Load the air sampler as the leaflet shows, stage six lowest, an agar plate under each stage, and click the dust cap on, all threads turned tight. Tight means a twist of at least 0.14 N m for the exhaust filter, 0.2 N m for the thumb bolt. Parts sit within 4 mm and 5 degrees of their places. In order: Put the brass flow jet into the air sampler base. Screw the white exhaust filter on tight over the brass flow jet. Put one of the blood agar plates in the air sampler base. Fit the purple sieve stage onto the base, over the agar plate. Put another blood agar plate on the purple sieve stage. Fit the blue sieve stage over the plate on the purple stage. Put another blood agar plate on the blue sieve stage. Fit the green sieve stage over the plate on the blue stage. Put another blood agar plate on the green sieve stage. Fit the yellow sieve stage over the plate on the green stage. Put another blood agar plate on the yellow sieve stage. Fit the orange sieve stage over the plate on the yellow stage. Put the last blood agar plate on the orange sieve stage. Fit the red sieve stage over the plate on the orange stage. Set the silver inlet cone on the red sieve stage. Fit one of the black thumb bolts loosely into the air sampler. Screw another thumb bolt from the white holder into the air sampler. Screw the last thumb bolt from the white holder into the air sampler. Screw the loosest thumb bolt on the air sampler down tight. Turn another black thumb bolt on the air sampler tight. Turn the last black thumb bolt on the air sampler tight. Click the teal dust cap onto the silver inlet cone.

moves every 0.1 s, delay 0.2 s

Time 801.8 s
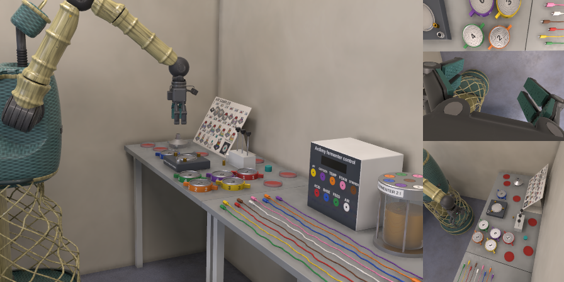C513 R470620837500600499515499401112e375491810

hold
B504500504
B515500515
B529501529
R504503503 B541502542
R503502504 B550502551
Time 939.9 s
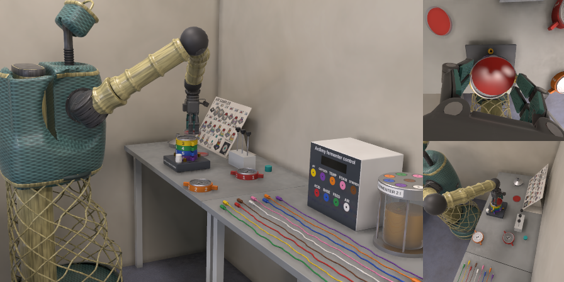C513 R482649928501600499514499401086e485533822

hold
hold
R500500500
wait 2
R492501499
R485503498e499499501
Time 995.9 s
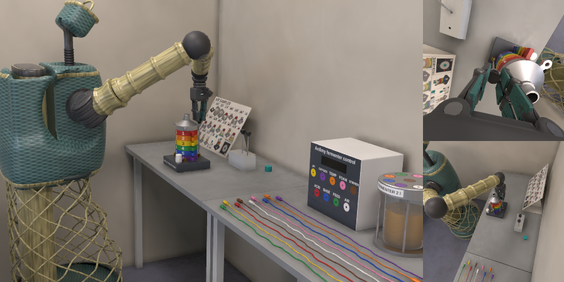C513 R490634934500600499412500452024e488537819

R500496501
R500487500e498497498
R503480500500497500504e499498496
R510480500500492500500e500501495
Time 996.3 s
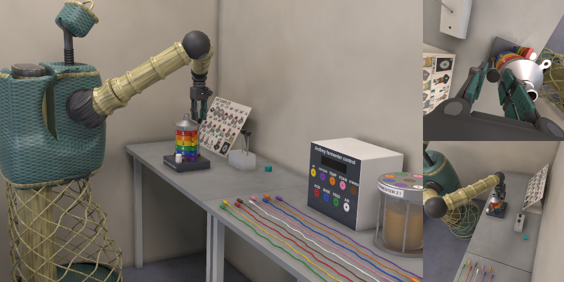C513 R490633934500600499413500451034e487537819

R517487499499487500500e503506496
R521497499500483500500
R522503500500482500500
R522505500500482500500
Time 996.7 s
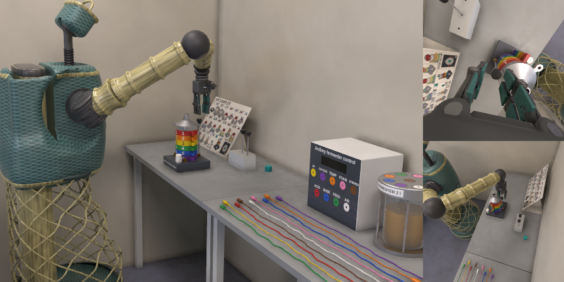C513 R494625934500600499419500442038e487537817

R522505500500482500500e508514499
R522505499500483500500e508515498
R523505499500483499500e507514499
R522504499500482499500e506512500
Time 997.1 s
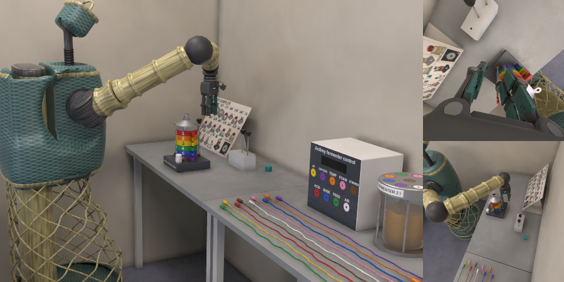C513 R504627934500600499438499422038e491543816

R521504500500482500500e506512500
R522504500500482500500e506512501
R522505500500482499500e506511501
R522505499500483499500e505510501
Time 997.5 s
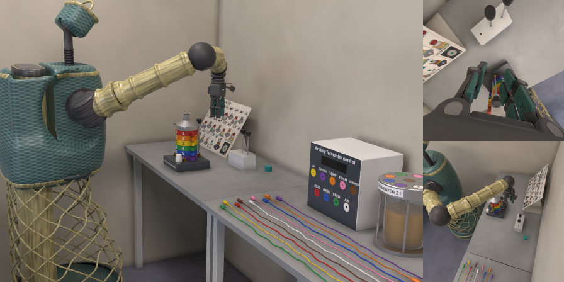C513 R514629933500600499461499408038e494549816

R522504499500483500500e505511501
R522504500500482500500e505512502
R522504500500482499500e505511502
R522505499500482499500
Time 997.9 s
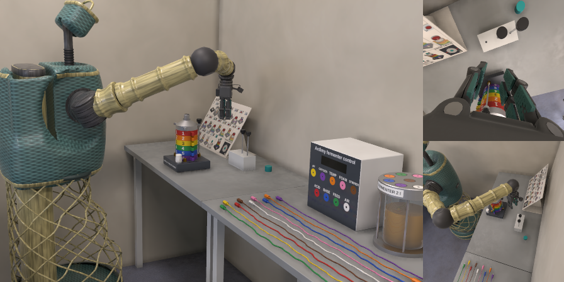C513 R524631932499600499487499401038e496554817

R522504499500482500500
R522504500500483500500
R521505500500483499500
R521504500500483499500e504511503
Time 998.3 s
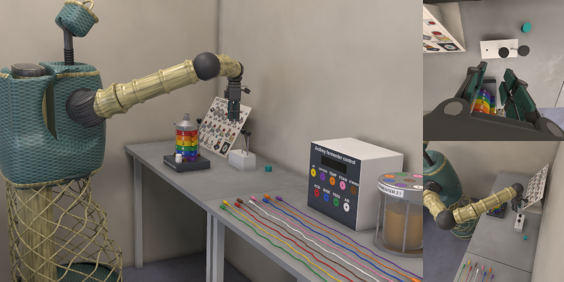C513 R534633932499600499515499401038e498559818

R519503500500484499500
R516504500500487500500
R511502500500491500500
R506501500500495499500
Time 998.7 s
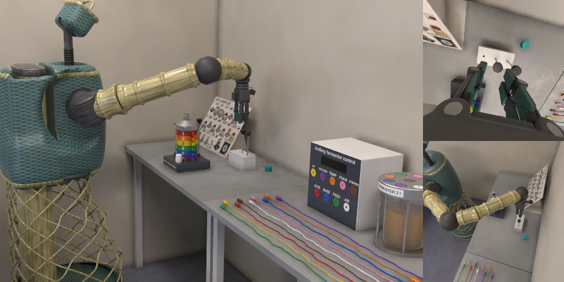C513 R543635932500600499540499408038e500563820

R503500500500497499500
hold
R500500500
hold
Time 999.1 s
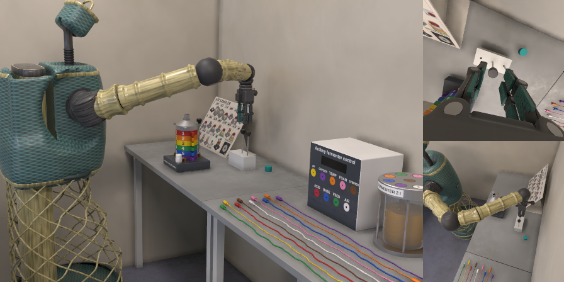C513 R547636932500600499549499413038e500564822

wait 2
R497508498
R494516496e502508493
R495520497
R497519499
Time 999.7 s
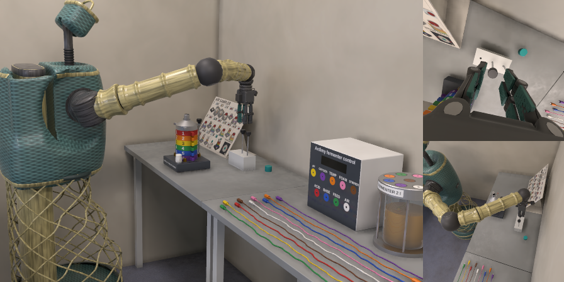C513 R546637931500600499549499413038e500564821

R498515501
R499511501
R499506500
hold
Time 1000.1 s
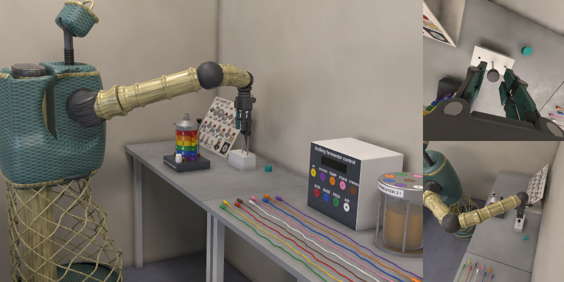C513 R545645931500600499549499413038e501568820

hold
hold
hold
R500500500500500500477
hold
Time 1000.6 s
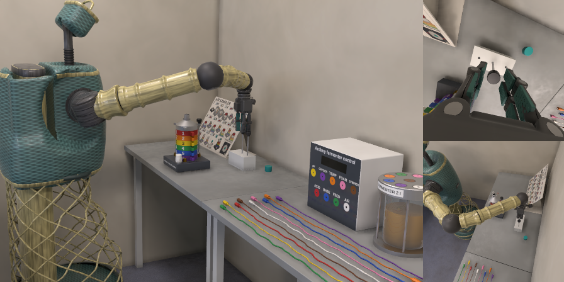C513 R545647930500600499549499413038e502568820

hold
hold
hold
hold
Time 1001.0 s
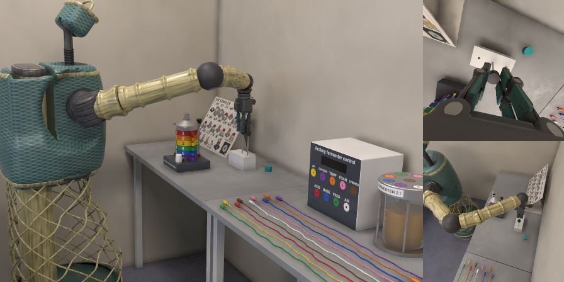C513 R545647930500600499549499413022e502568820

R500490501
R500480500e498495498
R499466500e496489497
R498457500e494483498
R492451499500497500500e493480496
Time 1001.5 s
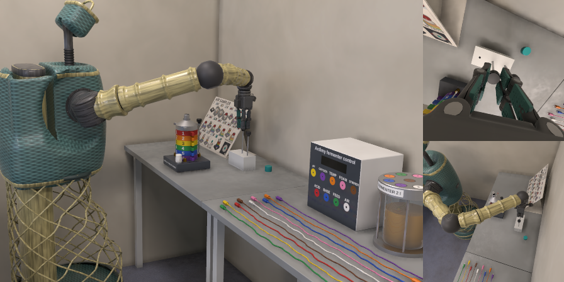C513 R545641930500600499549499413022e501567820

R484454496500493500500e492481491
R473461493500488500500e492483485
R464469490500484500500e493487481
R460473489499482500500e493488480
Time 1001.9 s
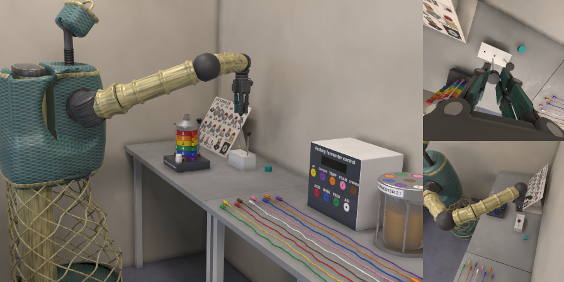C513 R540621929500600499555499417022e498559817

R459474490499482501500e493489482
R459474490499482501500e492489483
R459474490500482501500e492490484
R459473489500482501500e492491484
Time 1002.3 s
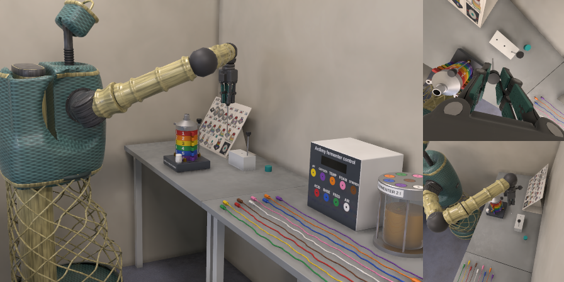C513 R523609925501600499575499434022e495553808

R459473489499482501500e493491486
R459473490499482501500e493491488
R460474490499482501500e493491489
R459475489500481501500e493492490
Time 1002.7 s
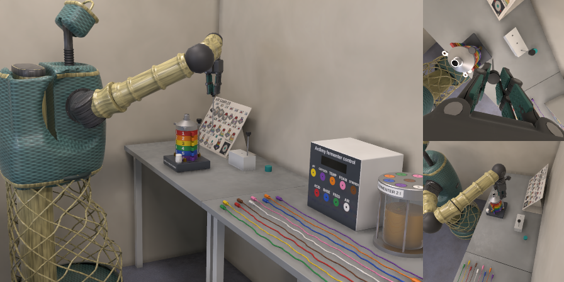C513 R505597920501600499590499457022e491549801

R459476490500481501500e493492490
R460483490499482500500e495494492
R462490490499483500500e496497493
R467499492500485501500e498500493
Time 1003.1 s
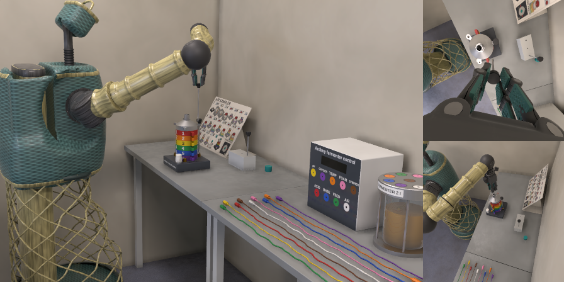C513 R488586915501600500599499484022e488545796

R475506493500489501500e500503495
R484509496500493501500
R492510499500496501500
R497506501
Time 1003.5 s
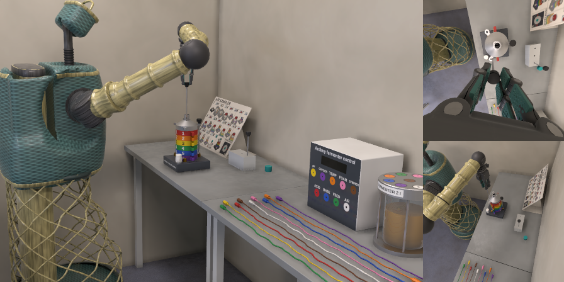C513 R475586912501600499600499504022e487544793

hold
hold
hold
hold
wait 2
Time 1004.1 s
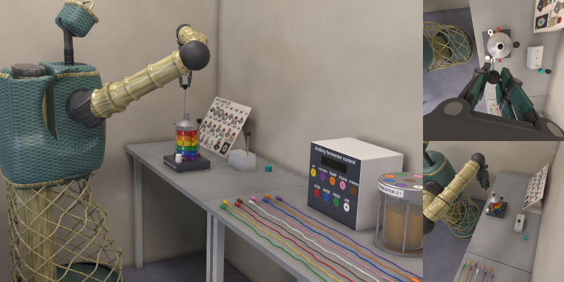C513 R474588912500600500600500506022e487545793

R500503497
R501506495499500499500
R501508495
R500507498
R500507500
R500507500
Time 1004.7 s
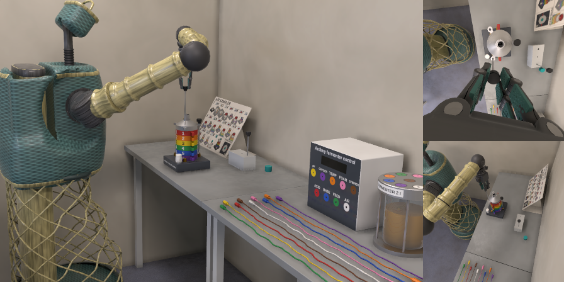C513 R474591910501600499600499506022e487546792

R500507500
R499506500
R499503501
hold
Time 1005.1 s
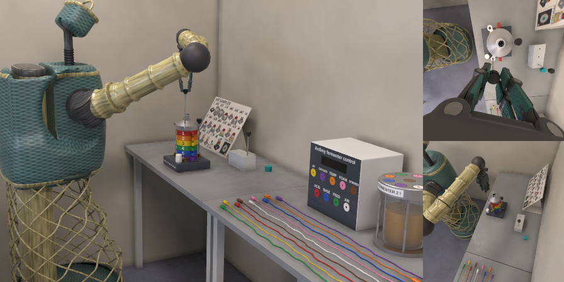C513 R474594910501600499600499506022e488547791

hold
hold
R500509500e503506500
R500520500e505510499
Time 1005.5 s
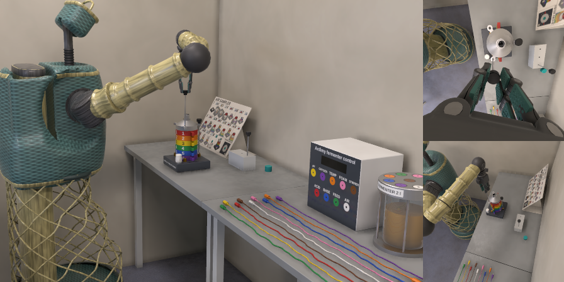C513 R474595910501600499600499506022e488547791

R500532500e507514499
R499540501e508516500
R499543501e508517500
R499543500e508517500
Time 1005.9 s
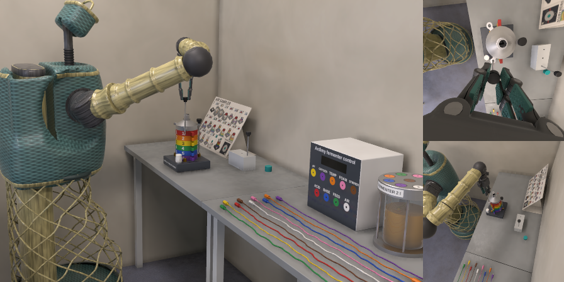C513 R474606910501600498600499506022e490551791

R500538500e507516500
R500532500e505512501
R499524500e504510501
R499514500
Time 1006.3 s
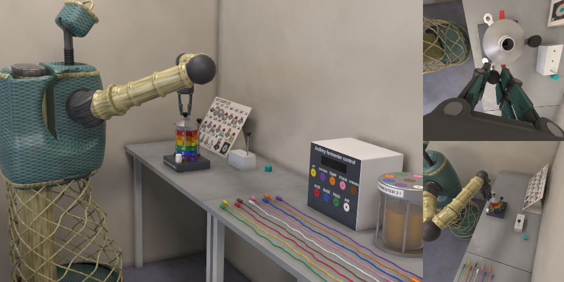C513 R474624910501600498600499506022e493558792

R500506500
R500501501
hold
hold
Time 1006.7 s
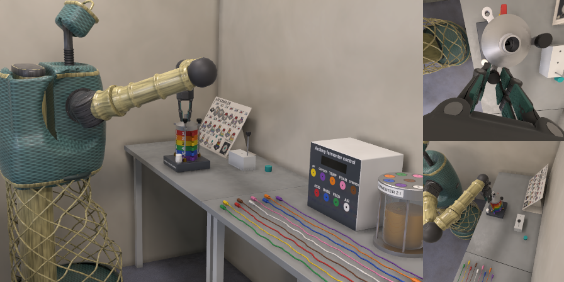C513 R474629910501600499600499506022e494561792

hold
R499502500
R499505500
R500506500
R500505500
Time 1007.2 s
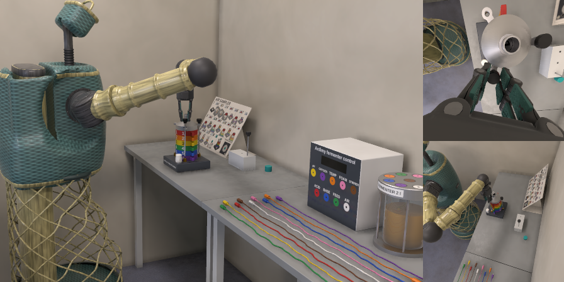C513 R474630910501600499600499506022e494561792

R500505500
R499505500
R499505500
R500504500501501501500
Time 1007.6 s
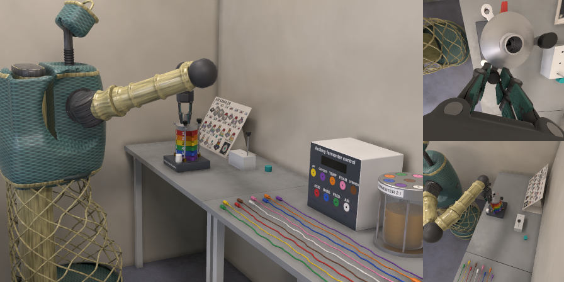C513 R474632910501600499600499506022e495562792

R501502500501507501500e501505498
R501501501500513501500
R500501501500516501500
R499501502500517500500
